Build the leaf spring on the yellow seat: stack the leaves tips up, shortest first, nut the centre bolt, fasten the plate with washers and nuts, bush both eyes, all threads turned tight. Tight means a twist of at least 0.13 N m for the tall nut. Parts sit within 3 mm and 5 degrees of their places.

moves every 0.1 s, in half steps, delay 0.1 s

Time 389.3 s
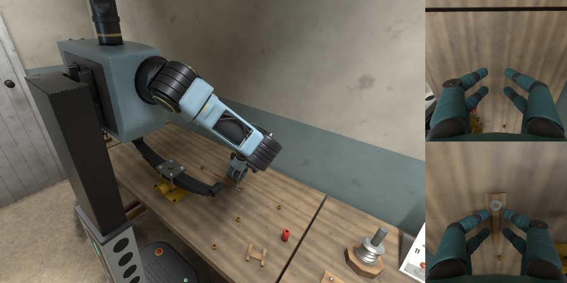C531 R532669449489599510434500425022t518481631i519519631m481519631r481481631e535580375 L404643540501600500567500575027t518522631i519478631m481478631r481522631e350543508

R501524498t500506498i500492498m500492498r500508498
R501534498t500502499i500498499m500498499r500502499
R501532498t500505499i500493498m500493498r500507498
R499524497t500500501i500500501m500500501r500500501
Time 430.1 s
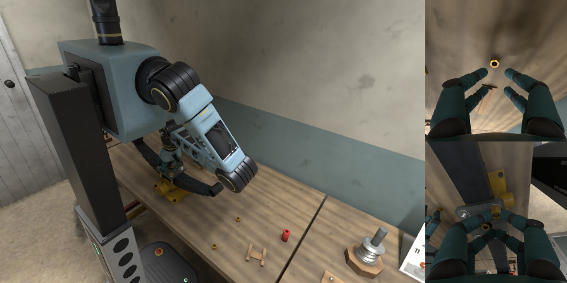C531 R457645434485597519421500439010t518487630i519513631m481504627r481495627e519594369 L494670480523597490541500591027t518522631i519478631m481478631r481522631e422573505

R504498501502548501500
R504498501501548498500
R504498501501548498500
R504498501500548500500
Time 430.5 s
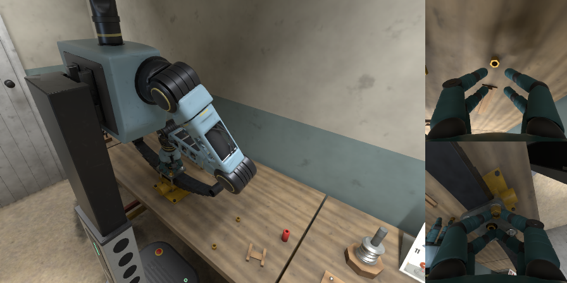C531 R458645434491597523406500465010t517487630i519513631m481504627r481495627e518595369 L494670480523597490541500591027t518522631i519478631m481478631r481522631e422573505

R504498501500548500500
R504498501500540500500
hold
R500498500498514499500
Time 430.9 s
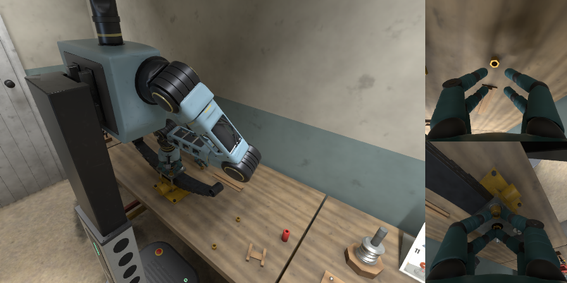C531 R459645435496597525401500486010t517487630i519513631m481504627r481495627e523592377 L494670480523597490541500591027t518522631i519478631m481478631r481522631e422573505

hold
hold
hold
R498498499500502500500
R501498498500514500500t502525487i499461473
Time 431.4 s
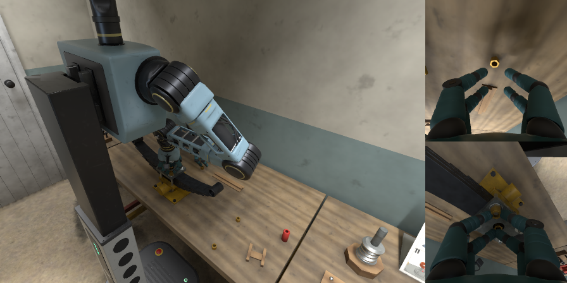C531 R459645435498597524400500492010t517487630i519513631m481504627r481495627e523591379 L494670480523597490541500591027t518522631i519478631m481478631r481522631e422573505

R503498499500530500500i499461473
R504498499501542498500i499461472
R504498499501546498500i499461472
R505498498501548498500t501525486i499461472
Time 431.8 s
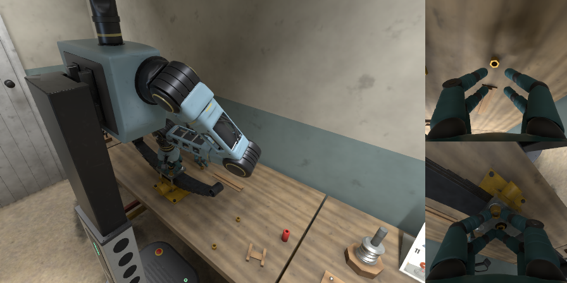C531 R460645435501597525400500503010t518487630i519513631m481504627r481495627e524591381 L494670480523597490541500591027t518522631i519478631m481478631r481522631e422573505

R505498498500546500500i498461472
R504498499500534500500i498461473
R503498499i498461472
Ri498461472
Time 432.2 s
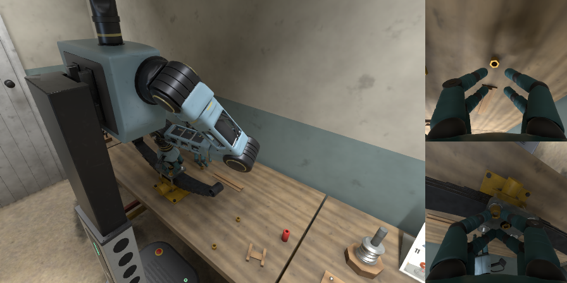C531 R461645435507597524404500528011t517487630i519513631m481504627r481495627e524590385 L494670480523597490541500591027t518522631i519478631m481478631r481522631e422573505

R501498498498504499500i498461472
Ri498461472
Ri498461472
Ri498461472
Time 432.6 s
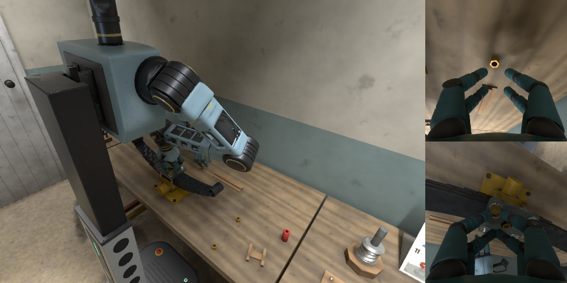C531 R461645435507597523405500530011t517487630i519513631m481504627r481495627e524590386 L494670480523597490541500591027t518522631i519478631m481478631r481522631e422573505

Rt501513494i499478489m500484491r500515491e506494508
R500496500t500501500i500501500m500501500r500501500
Rt500498500i500502500m500502500r500498500
R500498500t500496500i500504500m500504500r500496500
R499500497
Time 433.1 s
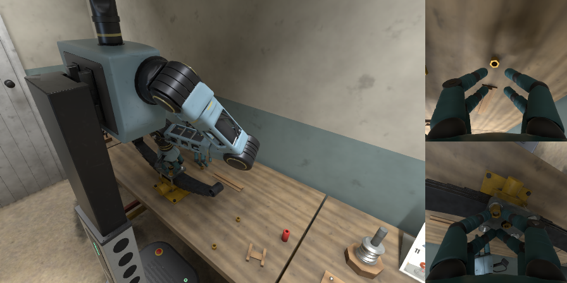C531 R461645435508597523405500530014t517486630i519515631m481506628r481494628e524590387 L494670480523597490541500591027t518522631i519478631m481478631r481522631e422573505

R499500497
Rt500501500
Rt500501500
Rt501500500m500506502r500495502
Rt501499501i500501500m500508503r500493503
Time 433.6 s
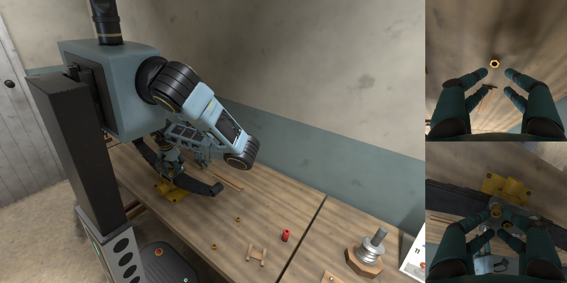C531 R461645435508597523405500530019t517483630i519518631m481509628r481490628e524590387 L494670480523597490541500591027t518522631i519478631m481478631r481522631e422573505

Rt501498501m500508503r500493503
Rm500506502r500494502
Rm500504501
hold
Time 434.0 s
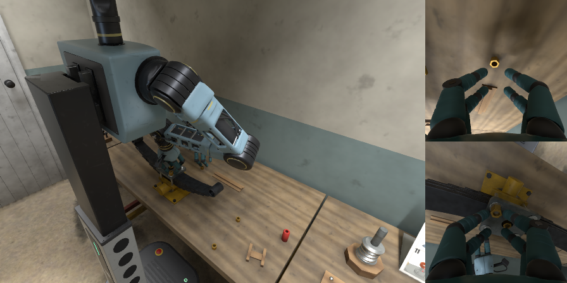C531 R461645435508597523405500530021t518481631i519519631m481517631r481482631e524590387 L494670480523597490541500591027t518522631i519478631m481478631r481522631e422573505

hold
hold
hold
R497500497
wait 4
R496500499502492501500
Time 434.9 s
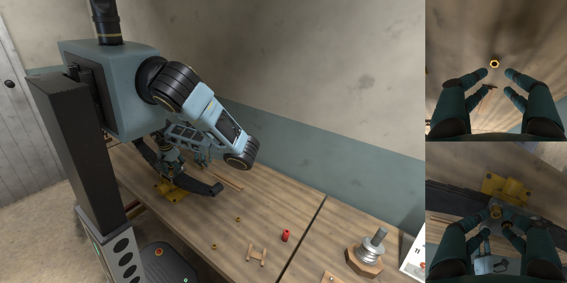C531 R461645435508597523405500530022t518481631i519519631m481518631r481482631e524590387 L494670480523597490541500591027t518522631i519478631m481478631r481522631e422573505

R494502498502478501500
R492502497502464501500
R492500497502456501500
R492500497500452500500
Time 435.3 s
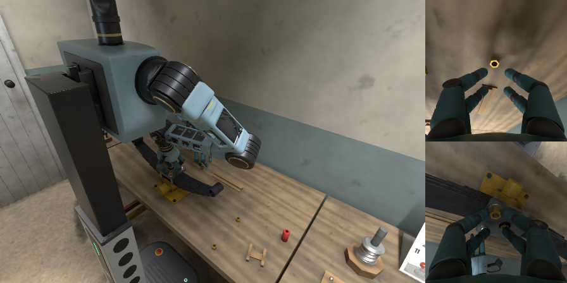C531 R460645434505597525402500519022t518481631i519519631m481519631r481481631e525589387 L494670480523597490541500591027t518522631i519478631m481478631r481522631e422573505

R492500497500452500500
R492500499500452500500
R492498497500452500500
R492498497500452500500
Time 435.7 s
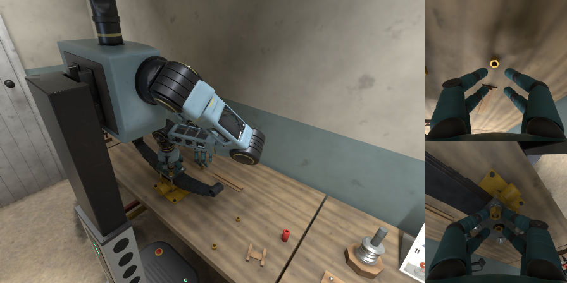C531 R459645434498597525400500492022t518481631i519519631m481519631r481481631e528586388 L494670480523597490541500591027t518522631i519478631m481478631r481522631e422573505

R492498497500452500500
R491500497500452500500
R492500497500452500500
R492500497500452500500
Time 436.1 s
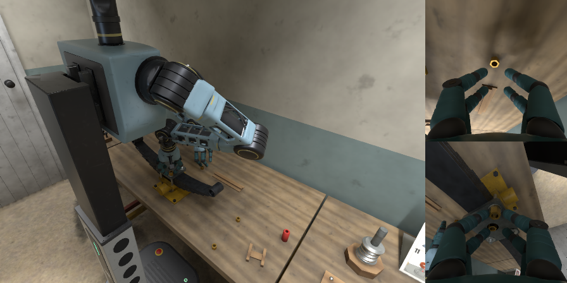C531 R458645434492597524406500466022t518481631i519519631m481519631r481481631e531582390 L494670480523597490541500591027t518522631i519478631m481478631r481522631e422573505

R493500495500452500500
R493500495500452500500
R493498495500452500500
R493498495500452500500
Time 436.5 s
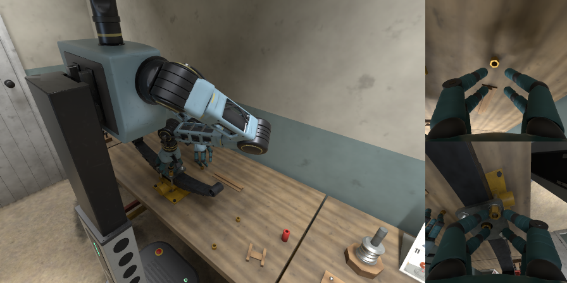C531 R457645433486597521418500442022t518481631i519519631m481519631r481481631e533579392 L494670480523597490541500591027t518522631i519478631m481478631r481522631e422573505

R493498495500452500500
R493500495500452500500
R496500494500452500500
R496500494500460500500t500505500i500495500m500495500r500504500
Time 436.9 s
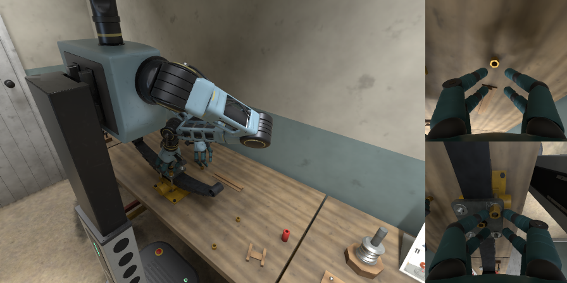C531 R456645433481597516437500423022t518481631i519519631m481519631r481481631e535575394 L494670480523597490541500591027t518522631i519478631m481478631r481522631e422573505

R498498495500472500500
Rt500505500r500505500
R499500497500496500500t500500499i500495500m500495500r500505500
R497500497t500506498i500494498m500494498r500506498
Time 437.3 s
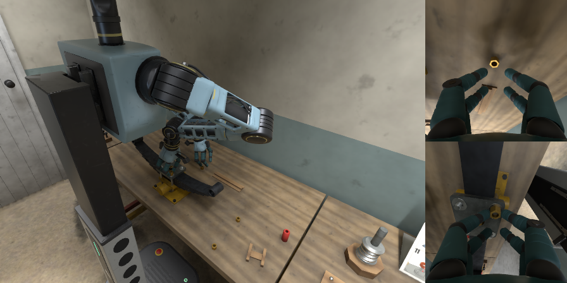C531 R456645432478597513449500414015t518484632i519515631m481514631r481485631e536573396 L494670480523597490541500591027t518522631i519478631m481478631r481522631e422573505

R497500497500500500500t500516493i500479490m500479490r500520490
Rt500526487i500467479m500468479r500531480
R498500499500500500500t500529484i500464475m500468477r500531477
Ri500464475r500529479
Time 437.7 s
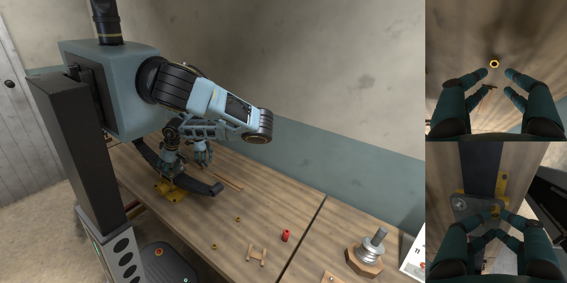C531 R456645432478597513449500414011t518485631i519512630m481505627r481494627e536573396 L494670480523597490541500591027t518522631i519478631m481478631r481522631e422573505

R497498497m500472479r500528480
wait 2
R499498497500508500500
R498498499500522500500
R500498500500536500500
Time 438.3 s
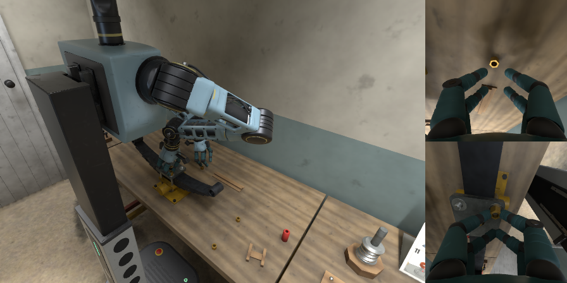C531 R456645432478597514448500415010t518486630i519512630m481504627r481495627e535573396 L494670480523597490541500591027t518522631i519478631m481478631r481522631e422573505

R501498503500542500500
R501498503500546500500
R502498501500546500500
R501498503500548500500
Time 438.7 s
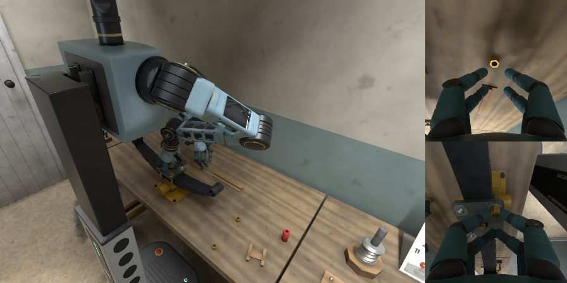C531 R456645433482597518430500428010t517486630i519512630m481504627r481495627e534576393 L494670480523597490541500591027t518522631i519478631m481478631r481522631e422573505

R502498501500548500500
R502498501500540500500
hold
R498498499501514498500
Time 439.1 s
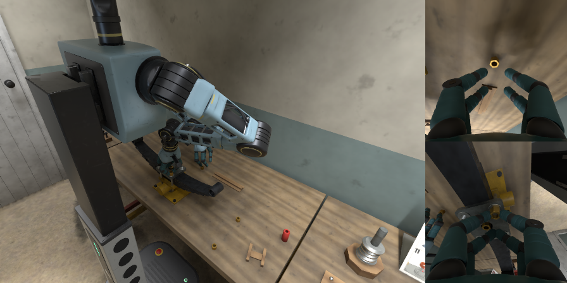C531 R457645434486597521417500444011t517486630i519512630m481504627r481495627e533580390 L494670480523597490541500591027t518522631i519478631m481478631r481522631e422573505

hold
hold
R499498497500504500500i499464474
hold
Ri499464474
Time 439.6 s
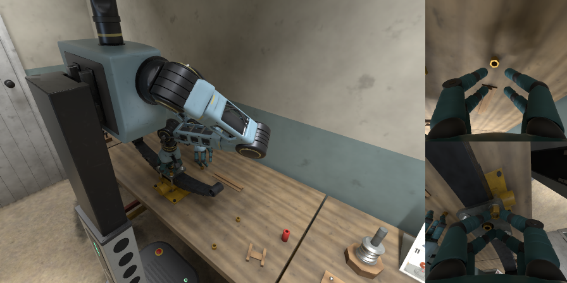C531 R457645434487597522414500448011t517486630i519512630m481504627r481495627e532581389 L494670480523597490541500591027t518522631i519478631m481478631r481522631e422573505

Rt502521490i499471483m500478486r500522486 Li500501500m500501500
Rt501508497i500489496m500492496r500508496 L497500497500506500500t500496499i500507498m500507498r500495499
R498496499t500499500i500501500m500501500r500499500 L498504495500514500500t500498500i500501500m500502500r500498500
R498496499t500497500i500503500m500503500r500497500 L496508494500526500500t500496499i500507498m500507498r500494499
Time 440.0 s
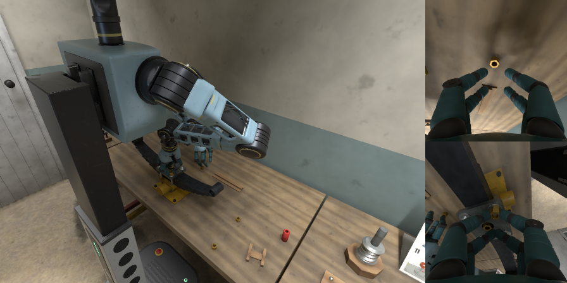C531 R457645434487597522414500449011t517485631i519512630m481505628r481494627e532581389 L494670480523597489541500591025t518521631i519480631m481479631r481521631e422573505

R498492499t500500499i500500499m500500499r500500499 L494512492500534500500t500501501i500498501m500498501r500500501
R499480497500500500500t500499500i500501500m500501500r500499500 L494514494502542501500r500501501
R504468499500496500500t501495500i500506500m500509501r500493501 L494514492502544501500i500497501
R531466502500484500500t501494500i500508500m500512502r500489502 L494514492500538500500m500498500
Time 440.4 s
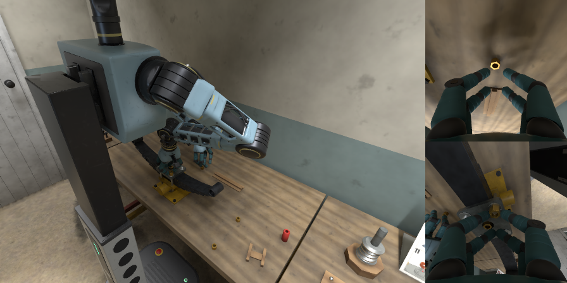C531 R457644434487597522414500449016t517482631i519515630m481507628r481492627e532581389 L494672479521597486555500583021t518520631i519482631m481482631r481519631e423573504

R562472505500472500500t502496500m500512503r500489503e549436475 L496516492500530500500
R599482507500466500500t501499500i500503500m500508502r500492502e561414451 L496522494500518500500
R623492505500466500500m500505502r500495502e560404430 L497526497t500494500i500505500m500505500r500495500
R639500502500468500500m500503501r500497501e550406418 L497522497
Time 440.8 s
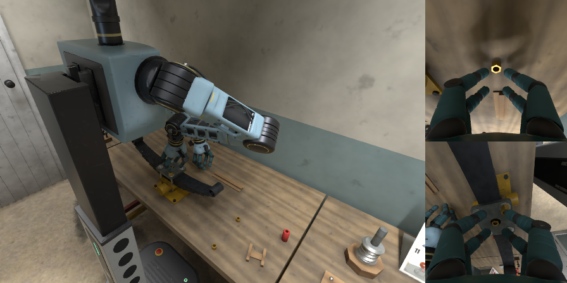C531 R465639434485597520420500440029t518477631i519522630m481518630r481482630e538573386 L493675478517597483570500572023t518520632i519480631m481480631r481520631e424575501

R642504498500470500500 Lt500494500i500505500r500494500
R644510493500472500500r500498500 L498504499t500495500i500505500m500505500r500495500
R644514488501472498500m500501500 Lt500494497i500508497m500507497r500492497
R642520481501472498500 Lt500485493i500523489m500521490r500479490
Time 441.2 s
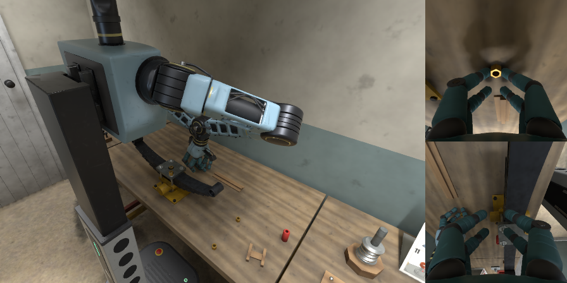C531 R487640434481597517432499427028t518478631i519522630m481521631r481479631e545559373 L493678478517597483571500571014t518515632i519484632m481485631r481514631e425577500

R640526474501470498500 L498500499500498500500t500478488i500532481m500529483r500471482
R635534464501468498500 Lt500482491i500529484m500521488r500479488
R626544453501468498500 L498498499500500500500t500485493i500525487m500514492r500486492
R613554436501466498500e493486464 Lt500490496i500519491m500508496r500492496
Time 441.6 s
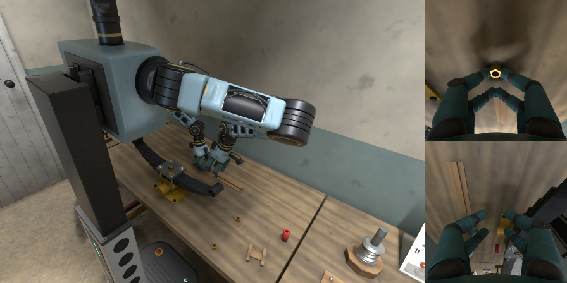C531 R510644431479597514445500417028t518478631i519522630m481522631r481478631e546552362 L493678478517597483570500571010t518512630i519486631m481494627r481505627e425577500

R595564421501464498500 L496498499500500500500
R571572406499460497500 Lt500489496i500520491
R542580396499460497500 L496500499501500498500r500491495
R514582393499462497500
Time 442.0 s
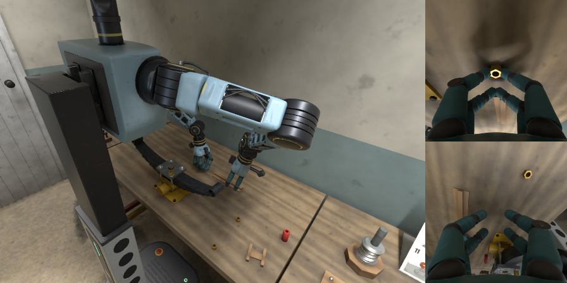C531 R527654420476597510462500408028t518478631i519522630m481522631r481478631e544551356 L493678478517597483571500571011t518513630i519486631m481494628r481505628e425577500

R492578396501464498500
R480564412501470498500 L497498501500502500500
R477548433498478499500 L498496499500500500500
R482528460498488499500 L495480496500496500500
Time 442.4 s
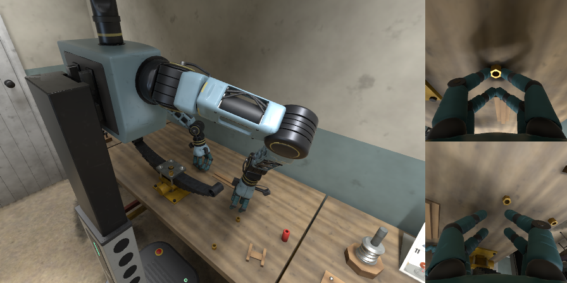C531 R528667403475597505481500402028t518478631i519522630m481522631r481478631e543554352 L493678478517597483571500571011t518513631i519486631m481494628r481505628e425577500

L493460491500488500500
R496504494 L484432478500478500500
R496500499 L476410458500470500500t501487494i500521489m500511494r500489494
L468396440500466500500t501484493i500525487m500515492r500485492e480444546
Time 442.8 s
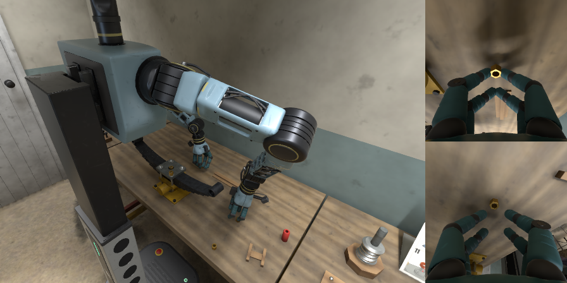C531 R526670398475597503486500401028t518478631i519522630m481522631r481478631e542555352 L493673477518597484567500574011t518513631i519486631m481494628r481505628e423574503

L462390426498464499500t500481491i500529484m500518489r500482489
L459390418498464499500t500479489i500532480m500522486r500478485
L457394415498466499500t500477487i500535477m500525483r500475483
L457402417500466500500t500475485i500538473m500527480r500473479
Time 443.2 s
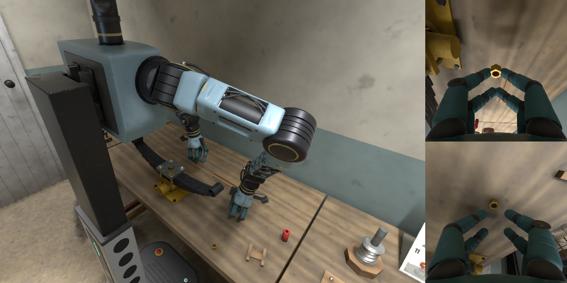C531 R526670398475597503486500401028t518478631i519522630m481522631r481478631e542555352 L488656467521597488552499586010t519513630i519486631m481495627r481505627e420566510

L456416419499468502500t500475486r500473480
L459432422499470502500e512498496
L460450427499474502500t500476487e516504491
L463468434500478500500e520510486
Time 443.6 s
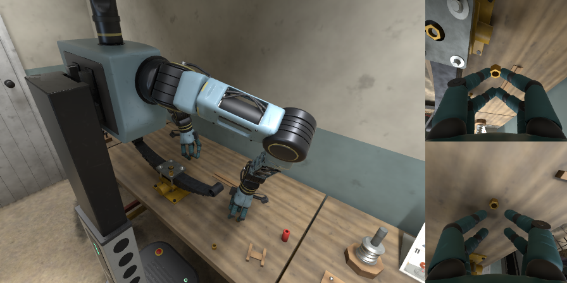C531 R526670398475597503486500401028t518478631i519522630m481522631r481478631e542555352 L482643455523597491537499593010t519512630i519486631m481495627r481505627e419564511

L467482442498482499500
L471492454498486499500t500478489i500536476m500524484r500476483
L476498466500490500500t500484493i500529484m500517490r500483490
L483500477500494500500t500490496i500521490m500509496r500491495
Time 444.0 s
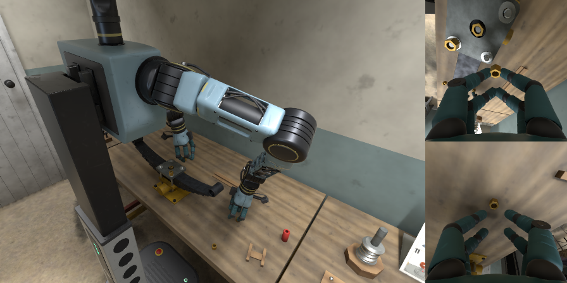C531 R526670398475597503486500401028t518478631i519522630m481522631r481478631e542555352 L476638444524597494525500597010t519512630i519486631m481495627r481505627e421566509

L486502485499496502500i500520490m500508496r500492496
hold
hold
hold
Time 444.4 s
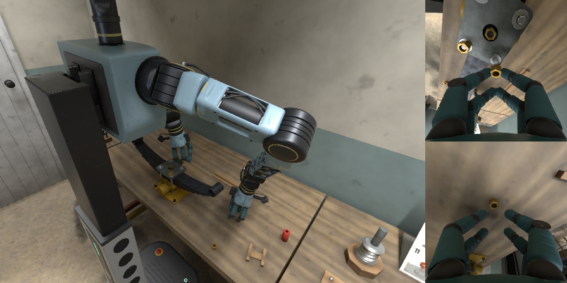C531 R526670398475597503486500401028t518478631i519522630m481522631r481478631e542555352 L474638441524597495522500598011t519513630i519486631m481494628r481506628e422568508

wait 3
L498500499501500498500
hold
hold
L496498499
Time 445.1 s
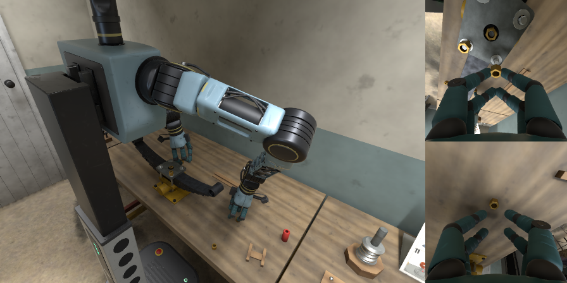C531 R526670398475597503486500401028t518478631i519522630m481522631r481478631e542555352 L474638441524597495522500598011t519513630i519486631m481494628r481506628e422568507

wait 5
R497498501
Li501520490
Li501520490
R497498501 Li501520490
Li501520490
Li501520490
Li502520490
L498502499i502520490
L497512501i502520490
L497524503i502520490
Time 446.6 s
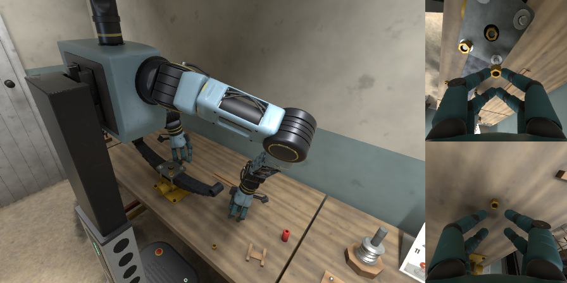C531 R526670398475597503486500401028t518478631i519522630m481522631r481478631e542555352 L474638441524597495522500598011t519513630i519486631m481494628r481506628e422568507

L497528503i502520490
L497524501i502520490
L497518501i502520490
L498514499500502500500i502520490
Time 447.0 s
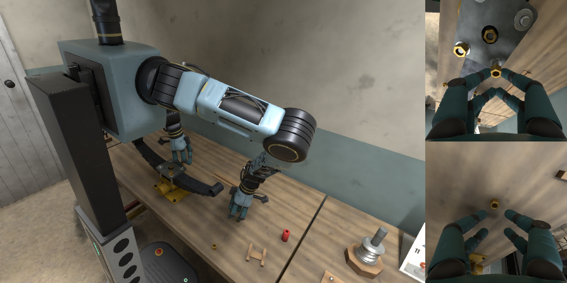C531 R526670398475597503486500401028t518478631i519522630m481522631r481478631e542555352 L474642441524597495522500598011t519513630i519486631m481494628r481506628e422569507

L496510499500514500500i502520490
L495506496500526500500i502520490e507484505
L496502494500538500500t499487495i502522489m500511494r500489494
L496500494500544500500t499489496i502520490m500509495r500491495
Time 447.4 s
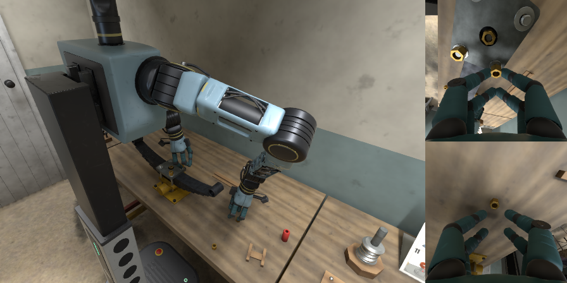C531 R526670398475597503486500401028t518478631i519522630m481522631r481478631e542555352 L474644441524597493527500596011t519514630i519486630m481494628r481506628e422569507

L496500494500546500500t500486495i502523488m500513493r500487493
L496500494500546500500t500483493i502527485m500516491r500483491
L496500494500544500500t500480491i502530482m500520488r500480488
L495500496500542500500t500478489i502534478m500523485r500477484
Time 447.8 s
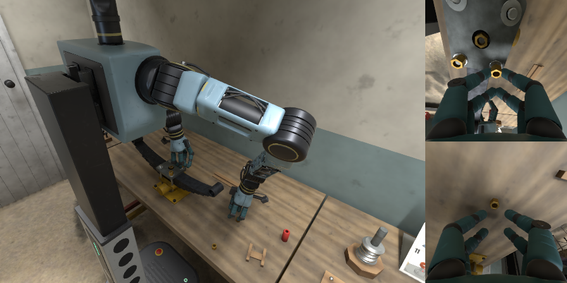C531 R526670398475597503486500401028t518478631i519522630m481522631r481478631e542555352 L474644440521597488550500587011t518514631i519487630m481494627r481505628e423566508

L495500496498530499500t500479490i502532480m500522486r500478486
L496500499498518499500t500482492i502529483m500518489r500482489
Lt500486494i502523487m500512493r500488493
Lt500487495i502522489m500511494r500489494
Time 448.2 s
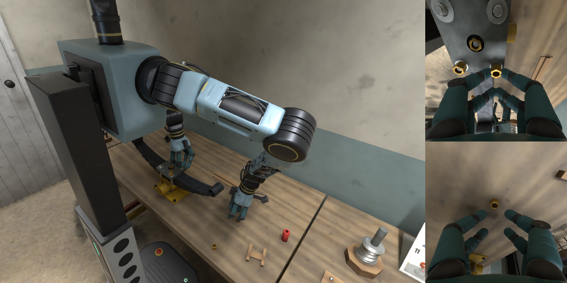C531 R526670398475597503486500401028t518478631i519522630m481522631r481478631e542555352 L473644439518597484565500576010t518513630i519487630m481495627r481505627e424564508

Lt500489496i502520490m500508495r500491495
Li502520490
Lt500494498i501510496m500505498r500495498
L499500502t500499500i500501500m500501500r500500501
Lt500502500i500498500m500498500r500502500
L501498504t500504500i500497500m500497500r500504500
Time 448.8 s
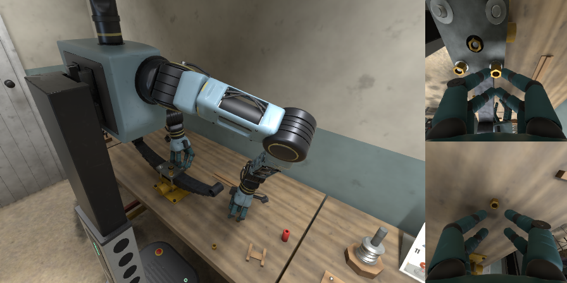C531 R526670398475597503486500401028t518478631i519522630m481522631r481478631e542555352 L473644439518597483566501575012t518514631i519485631m481493628r481506628e424563508

L502498505e506490502
L504496508t500502500
L502496513r500501500
L497498520
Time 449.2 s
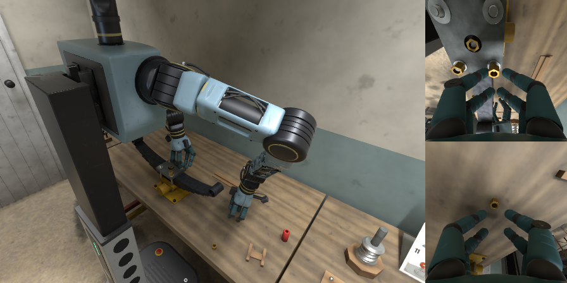C531 R526670398475597503486500401028t518478631i519522630m481522631r481478631e542555352 L474644440518597483566501575020t518517631i519481631m481491628r481509628e425562509

L495498528i500503499
L494500536i500506498
L481500517i500508497
L454500474i500511497
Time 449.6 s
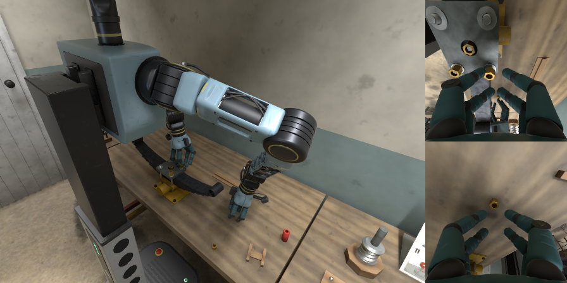C531 R526670398475597503486500401028t518478631i519522630m481522631r481478631e542555352 L473644443518597483566501575026t518517631i519475632m481490628r481510628e423561510

L452500449i500511497
L473500455i500505499m500497501r500503501
L502498475i500499501m500494502r500506502
L521500488r500506502
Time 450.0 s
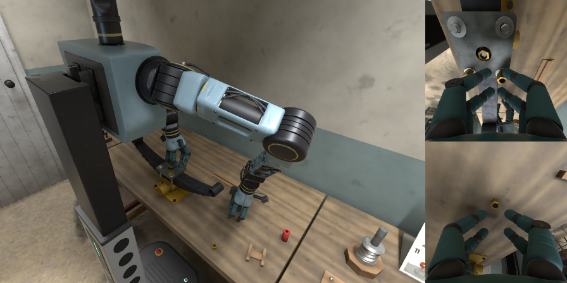C531 R526670399475597503486500401028t518478631i519522630m481522631r481478631e542555352 L468644439518597484566500575017t519518631i519485629m481490628r481510628e422563510

L526500486e526498486
L523500476i500498501
L516500465
L506498458t499495499
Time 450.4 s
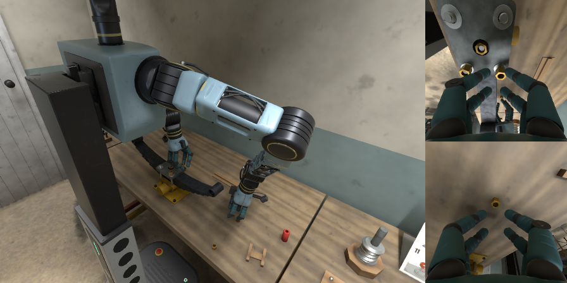C531 R526670399475597503486499401028t518478631i519522630m481522631r481478631e542555352 L471644438518597484565500576022t519522632i519483630m481485630r481515630e425564508

L513498481t499493498
L537500528
L542500555t500495499
L524500546t500501500m500499500r500501500
